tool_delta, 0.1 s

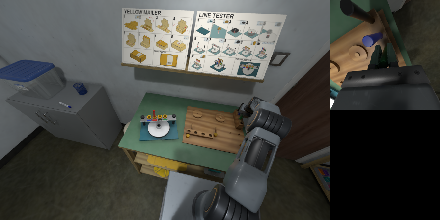R 578 661 546, 19 92 33, 86 0 -50, 15. Base. Camera 774, 0 74 67, 100 0 0

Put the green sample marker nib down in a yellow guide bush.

R502500495500500500492 B500500500
